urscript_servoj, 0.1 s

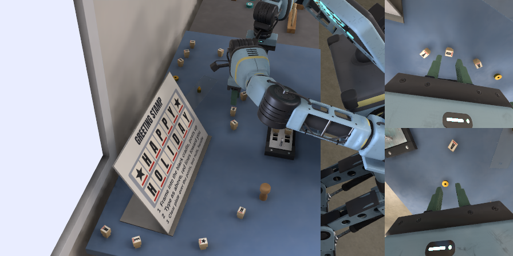R joints 142 56 -97 121 -74 93 -17, 428 -244 128, 0 1 -100, 99 -13 0, 32. L joints 133 0 -97 76 103 -87 64, 507 -67 85, 0 0 -100, -20 -98 0, 35. Torso joints 348. Base. Camera 563 1089 1033, 6 -72 -69, -99 -10 2
servoj([2.4830, 0.9737, -1.6895, 2.1136, -1.2950, 1.6195, -0.3024]) # right
rq_move(181) # right
servoj([2.3247, -0.0003, -1.6848, 1.3328, 1.7995, -1.5152, 1.1180]) # left
rq_move(174) # left
set_torso([0.348])
set_base([0.000, 0.000, 0.0000])

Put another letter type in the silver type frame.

servoj([2.4848, 0.9721, -1.6888, 2.1142, -1.2953, 1.6207, -0.2997]) # right
servoj([2.2925, -0.0001, -1.6992, 1.3409, 1.7690, -1.4851, 1.1353]) # left
set_base([0.000, 0.000, -0.0001])
